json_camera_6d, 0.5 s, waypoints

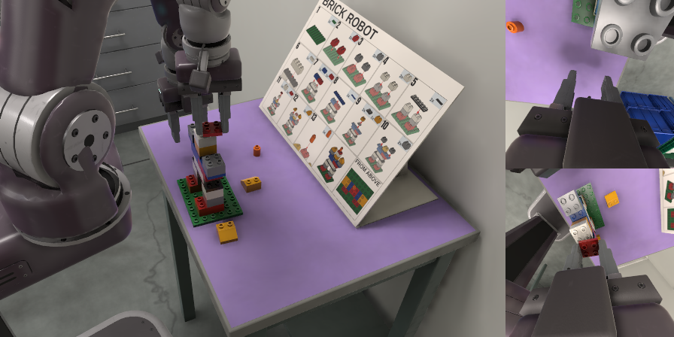R -67 -74 768, -1 75 66, 99 -9 12, 31. L -131 -76 960, -2 74 67, -92 25 -30, 45. Base. Camera 649, 2 -75 -67
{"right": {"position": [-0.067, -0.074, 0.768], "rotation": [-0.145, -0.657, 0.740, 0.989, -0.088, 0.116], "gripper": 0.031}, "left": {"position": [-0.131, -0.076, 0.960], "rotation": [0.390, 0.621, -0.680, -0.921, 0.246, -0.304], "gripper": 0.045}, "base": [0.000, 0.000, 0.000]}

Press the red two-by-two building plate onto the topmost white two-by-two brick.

{"right": {"position": [-0.083, -0.084, 0.784], "rotation": [-0.350, -0.631, 0.693, 0.937, -0.221, 0.271], "gripper": 0.000}, "left": {"position": [-0.131, -0.076, 0.961], "rotation": [0.390, 0.621, -0.680, -0.921, 0.247, -0.302], "gripper": 0.045}, "base": [0.000, 0.000, 0.000]}
